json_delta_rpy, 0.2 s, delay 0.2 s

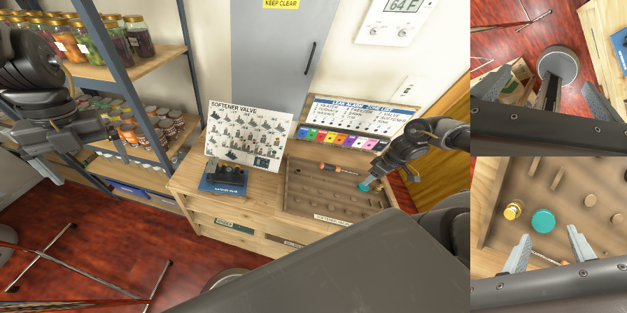R 284 -724 921, 0 1 -100, -13 99 1, 55. L 436 196 1232, -10 10 -99, 25 -96 -13, 110. Head -20 48. Camera 125 -27 1510, 63 -23 -74, -34 -94 0

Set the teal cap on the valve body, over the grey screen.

{"right": {"position": {"x": -0.1, "y": -0.9, "z": -0.1}, "rotation": {"roll": 0.1, "pitch": -0.1, "yaw": 0.1}}}
